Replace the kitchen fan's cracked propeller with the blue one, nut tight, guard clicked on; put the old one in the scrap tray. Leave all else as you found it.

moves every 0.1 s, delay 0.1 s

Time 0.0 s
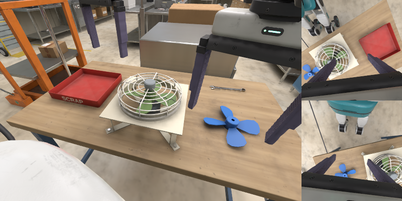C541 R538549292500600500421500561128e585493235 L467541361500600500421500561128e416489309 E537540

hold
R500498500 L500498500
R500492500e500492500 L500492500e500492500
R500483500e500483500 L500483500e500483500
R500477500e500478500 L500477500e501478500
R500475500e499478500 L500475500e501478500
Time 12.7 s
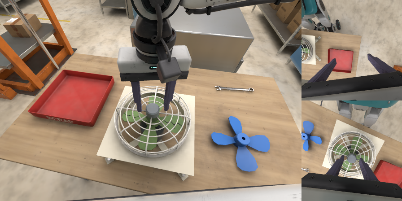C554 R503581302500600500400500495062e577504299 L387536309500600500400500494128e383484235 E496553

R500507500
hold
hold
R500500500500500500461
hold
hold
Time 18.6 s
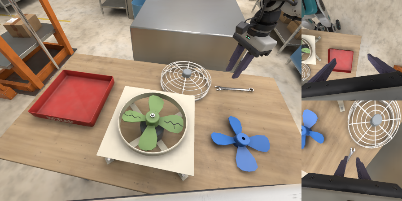C554 R590598357500600500487500599034e613521286 L387536309500600500400500494128e383484235 E496553

R521502496500517500500
R516505497500513500500
R513509498499510500500
R508513499499506499500
R503516499500502499500
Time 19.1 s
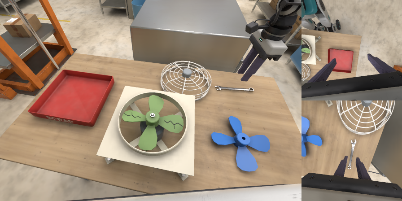C554 R599602356500600500510500599034e615523283 L387536309500600500400500494128e383484235 E496553

R500517500
R500514500
R499508500
hold
R500500500
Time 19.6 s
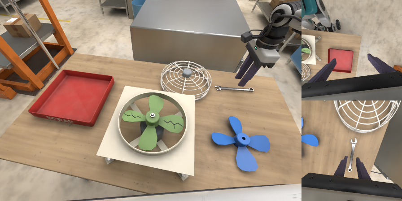C554 R599608355500600500510500599034e615525284 L387536309500600500400500494128e383484235 E496553

hold
R500502500
R500511500
R500521501
R500523501
R500520500
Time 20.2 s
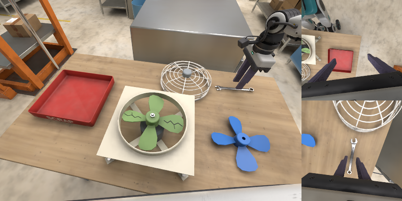C554 R599615356500600500510500599034e614528285 L387536309500600500400500494128e383484235 E496553

R500516500
R501512500
hold
R500501500
R500500500500501500465
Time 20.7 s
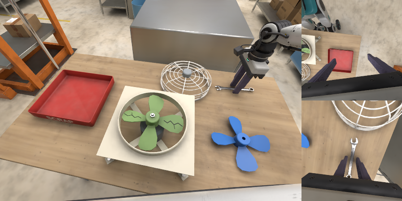C554 R599620356500600500510500600034e614531285 L387536309500600500400500494128e383484235 E496553

hold
hold
hold
hold
hold
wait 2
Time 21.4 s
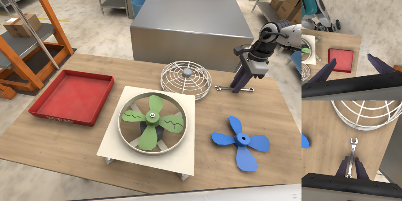C554 R599620356500600500511500599013e614531286 L387536309500600500400500494128e383484235 E496553

hold
hold
R500481500
R499462499
R494451496
R487452490e506478491
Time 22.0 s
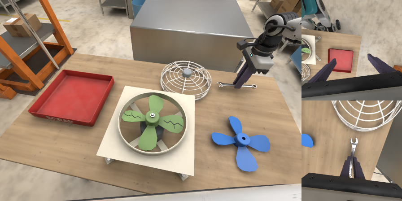C554 R599610355500600500511500599012e616525283 L387536309500600500400500494128e383484235 E496553

R477457483500499500500e507478489
R468465477500498501500e506481490
R462472472499498501500
R457475469499498500500
R454479467499498500500
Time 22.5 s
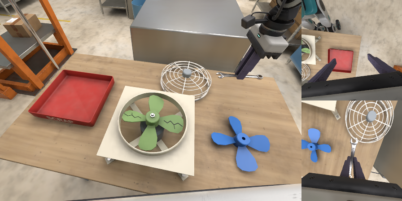C554 R583590344500600501508499600012e619516277 L387536309500600500400500494128e383484235 E496553

R452482465499498501500
R450486464499497501500
R450490464e489488507
R449494464499498501500e485487510
R449497464499497501500e482488513
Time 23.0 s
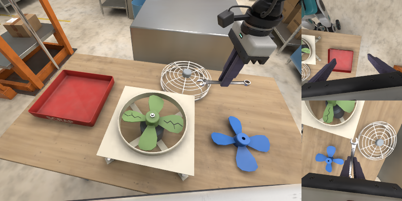C554 R557581325501600501504499600012e615509279 L387536309500600500400500494128e383484235 E496553

R453499466e480489514
R459500470499498501500
R466500476
R474501482499499501500
R480502486
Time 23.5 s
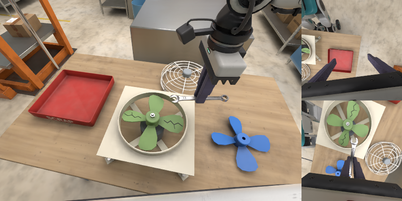C554 R535581309500600500501500600012e605504286 L387536309500600500400500494128e383484235 E496553

R484504489500499501500
R488510492
R493515495
R497516498
R499514499
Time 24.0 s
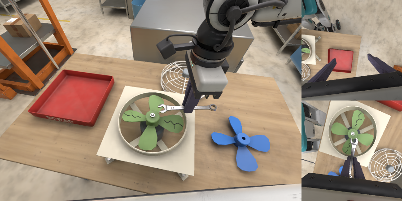C554 R528586304500600500499500600012e601506290 L387536309500600500400500494128e383484235 E496553

R500508500
R500503500
R500500500
hold
R499500500
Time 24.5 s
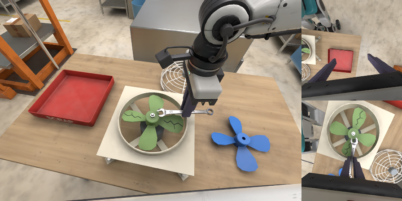C554 R528589304499600500499500600012e601507290 L387536309500600500400500494128e383484235 E496553

R496502500
R492503499e491496504
R492502498
R494500498
R495500498500500500500
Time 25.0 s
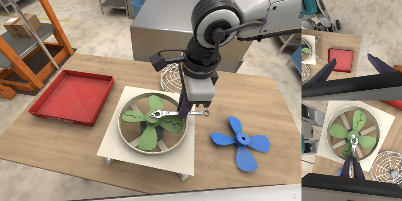C554 R525590303500600500500500600012e597506292 L387536309500600500400500494128e383484235 E496553

R495500498
R496500499
R497500499
R497499499
R496499498
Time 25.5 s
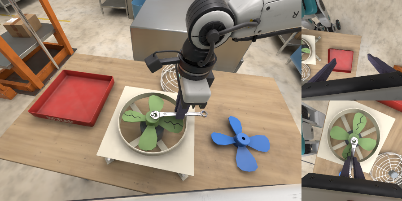C554 R523590303500600500500500600012e595506293 L387536309500600500400500494128e383484235 E496553

R495500498
R494500498
hold
R494500498
hold
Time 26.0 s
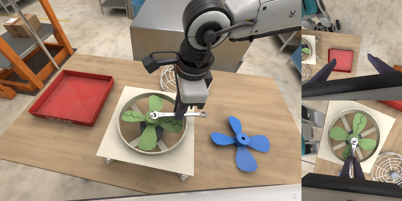C554 R522590303501600501500499600012e594506293 L387536309500600500400500494128e382484235 E496553

hold
hold
hold
R502500501
R509499503
R513499504
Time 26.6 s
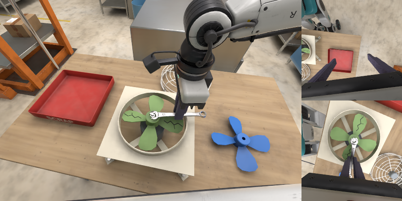C554 R524590303500600500499500600012e597506292 L387536309500600500400500494128e383484235 E496553

R511500504
R506500502
hold
hold
hold
R498500499500501500500
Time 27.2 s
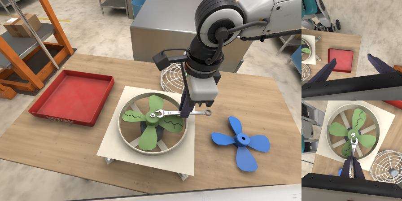C554 R527590304500600500499500600012e599507291 L387536309500600500400500494128e383484235 E496553

R496500497500503500500
R495500497
R494500498500500500500
R495500500500498500500
R495500500500497500500
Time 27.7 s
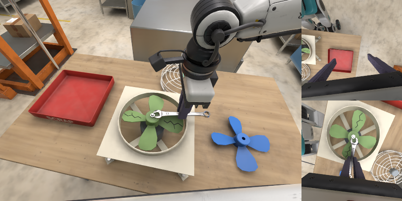C554 R524590303500600500501500600012e597506292 L387536309500600500400500494128e383484235 E496553

R496500498500501500500
R497500495500505500500
R496500498500501500500
R495500500499497501500
R494500498499499501500
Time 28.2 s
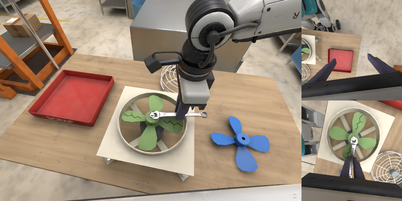C554 R523590303501600501501499600012e595506293 L387536309500600500400500494128e383484235 E496553

R493499495499503501500
R493499496
R492499497499501502500
R492499497499500502500
hold
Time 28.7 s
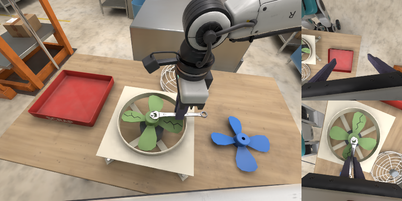C554 R523590303502600501502499600012e594506293 L386536309500600500400500494128e382484235 E496553

hold
R499499499
R505499501
R509499502
R512499503
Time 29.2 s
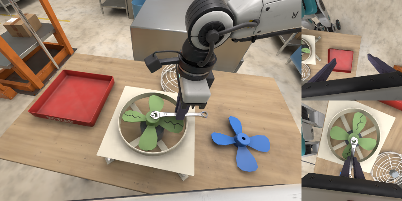C554 R524590303499600500501500600012e598507292 L387536309500600500400500494128e383484235 E496553

R512500503
R510500502 L503499501
R501500500e498496499 L500500500
hold
hold
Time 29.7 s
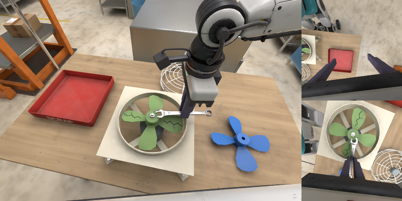C554 R527590304500600500502500600012e599506291 L387536309500600500400500494128e383484235 E496553

R498500501500499499500
R496500501500498500500
R495501499
R495500499501499500500
R495500501500496499500
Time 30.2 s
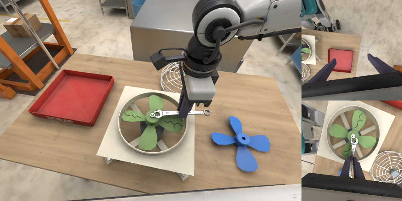C554 R525590304500600500500500600012e598506292 L387536309500600500400500494128e383484235 E496553

R493500502500494500500
R495500497500502500500
R498500492500510500500
R497500497500503500500
R496500504500493500500
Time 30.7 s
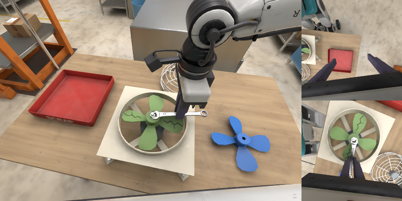C554 R523590303500600501502499600012e595506293 L387535309500600500400500494128e383484235 E496553

R495500500500497500500
R497500495500506500500
R498500496500505500500
R498500500499499500500
hold
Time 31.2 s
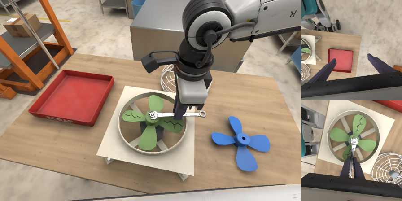C554 R522590302500600501501499600012e594506293 L387535309500600500400500494128e383484235 E496553

hold
hold
R498501502500496500500
R498501504500492500500
R497501506500491501500
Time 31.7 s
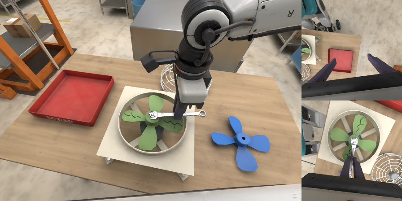C554 R522590303501600500497500600012e594506294 L387535309500600500400500494128e383484235 E496553

R497501507500489501500
R496500508500487500500
R496500510501484500500e495499502
R495500511501482500500
R494500511501482500500
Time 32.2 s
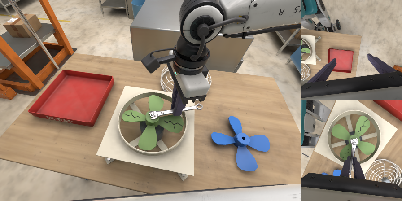C554 R521590307500600499475501597012e593507295 L387536309500600500400500494128e383484235 E496553

R493500511501482501500
R493500511501482501500
R492500510501483501500
R492500509501484501500
R492500509500484501500
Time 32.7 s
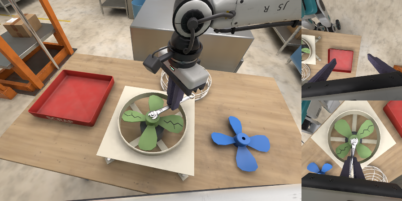C554 R518590312500600500446500584012e590510297 L387536309500600500400500494128e383484235 E496553

R491500508500484500500
R491500507501484500500
R491500507501484501500
R491500506500485501500
R490500506500485500500
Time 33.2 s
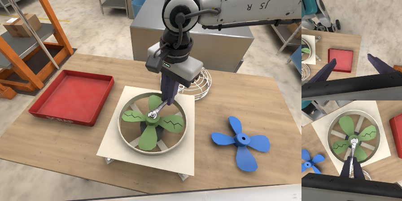C554 R514590317500600500423500564012e586512299 L387536309500600500400500494128e383484235 E496553

R490500505500484500500
R490500505500485501500
R492500503501489501500
R494500502501493501500
R496500501500496501500
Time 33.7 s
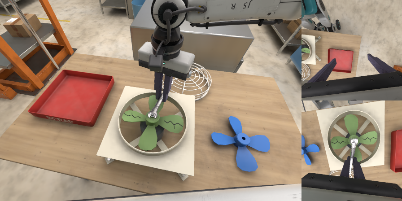C554 R510590319501600500410500543012e582513300 L387536309500600500400500494128e383484235 E496553

hold
hold
R502499506501503500500e501496499
R504497511501505500500
R503490509
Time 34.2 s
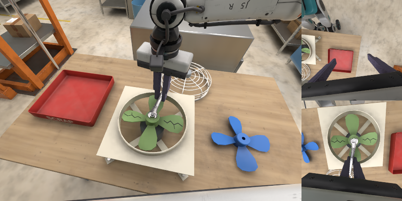C554 R510590321500600500409500542012e582513300 L387536309500600500400500494128e383484235 E496553

R502483504500502501500
R505480503500503501500
R511482504500504500500
R516489506500506500500
R521495507499508500500
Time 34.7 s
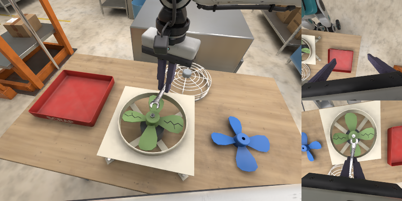C554 R514582324500600501412499548012e586510298 L387536309500600500400500494128e383484235 E496553

R527499510499511499500
R533500513500513499500
R542500516500516500500e527500487
R550499519500520500500
R556500521500522500500
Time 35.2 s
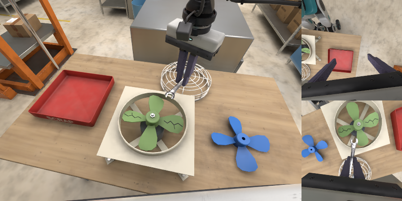C554 R533581331499600500428500569012e600510292 L387536309500600500400500494128e383484235 E496553

R558502522500523499500
R558505522500523499500
R557508522500523499500
R557513521500523500500e518508487
R556517521501522499500e514509490
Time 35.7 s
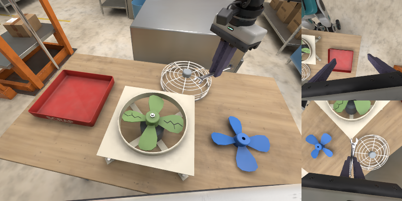C554 R564584343499600499464500593012e613515284 L387536309500600500400500494128e383484235 E496553

R553520521501520499500e510509493
R548521519501519499500
R541520516501517500500
R534519513501514500500
R527521510500511499500
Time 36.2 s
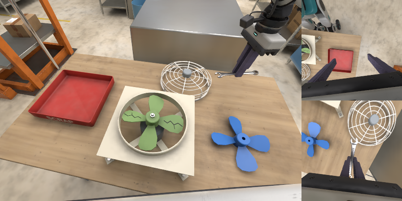C554 R591595352499600500500500600012e616521282 L387536309500600500400500494128e383484235 E496553

R521525509500509499500
R513531506
R506534503501502500500
R502533501
R500529500
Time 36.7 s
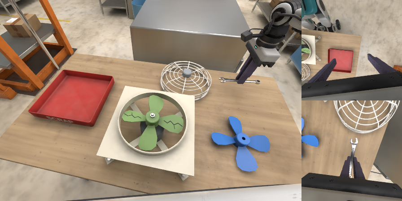C554 R599611356500600500511500599012e615528284 L387536309500600500400500494128e383484235 E496553

R500523500
R500517500500500500517
R499509500
hold
R500500500
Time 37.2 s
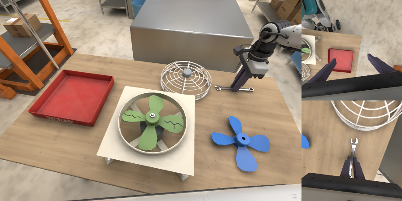C554 R599621356500600500511500599029e614532285 L387536309500600500400500494128e383484235 E496553

hold
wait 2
L499500500501500500500
L498500501502501499500
L497500501504502498500e496503493
L496499502506503497500
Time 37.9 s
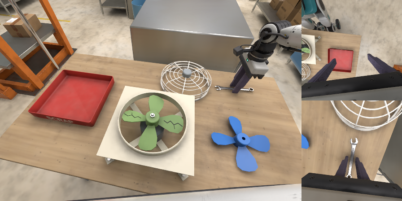C554 R599621356500600500511500599029e614532285 L386536309501600502400501495128e382484233 E496553

L495498503507504496500e493506487
L494499504509505496500e493506485
L494499505511506496500e491509482
L495498506512507495500e490512481
L495498508514508495500e489515481
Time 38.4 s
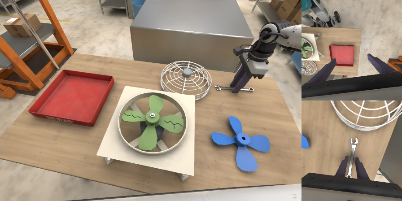C554 R599621356500600500511500599029e614532285 L383535311510598519401509505128e377489225 E496553

L496497510516509495500e488518480
L498496512518510495500e488521481
L501495514519511495500e488524483
L504494516520512495500e488528485
L507494517521512495500e487532489
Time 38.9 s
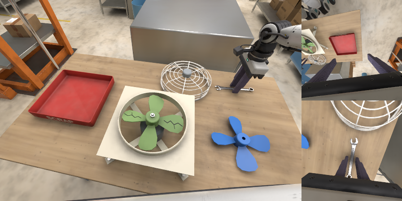C554 R599621356500600500511500599029e614532285 L382533318525585546405513528128e370501215 E496553

L509499515520513495500e487537492
L512508512517514495500e488541498
L519519510512516495500e489546507
L528527509509519496500e491547516
L538530510508522497500e495548524
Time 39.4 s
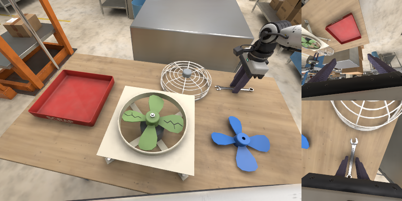C554 R599621356500600500511500599029e614532285 L390537325548565559418509557128e364525217 E496553

L549527511508524498500
L560522512509527499500e503538540
Re498497499 L569516512511529500500e508523543
L579509508513532502500e512519549
L582506504513533504500e517515553
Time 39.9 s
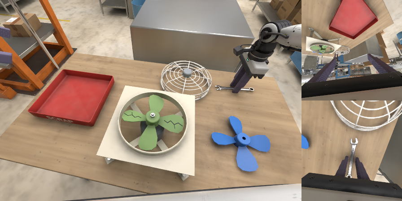C554 R599620356500600500511500599029e614531285 L422549331575554538457496590128e367545240 E496553

L581501498514533507500e521507554
L580499491515533508500e526499556
L577498486516533510500e529491553
L572498481516533511500e531483549
L565499477516533512500e534478545
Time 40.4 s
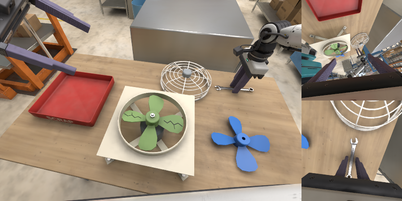C554 R599621356500600500511500599029e614531285 L466550326579562503522468592128e382543269 E496553

L557501475517532513500e535474539
L549504474517530515500e535469534
L541506474516528516500e535467527
L534507477515526516500e536466522
L526509479514525516500e535468517
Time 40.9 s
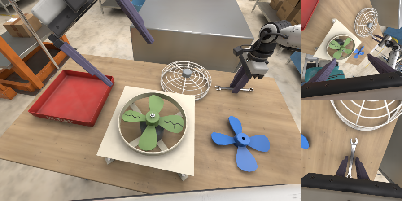C554 R599621356500600500511500599029e614531285 L494552312553583485577460550128e403526287 E496553

L520510482512523515500e533469512
L514509485511520515500e531470508
L509509488511518515500e528472504
L506508491510516514500e526476502
L503507494508513512500e523479500
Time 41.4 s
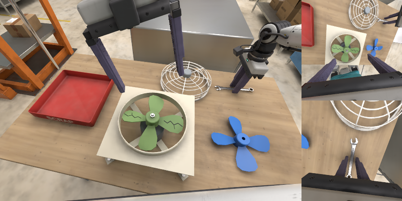C554 R599621356500600500511500599029e614531285 L502557304520597490598480507128e420510291 E496553

L501506496507511510500e519480498
L500504497506509509500e516485498
L500503498504507507500e513490499
L500502499503504505500
L500501499502502503500
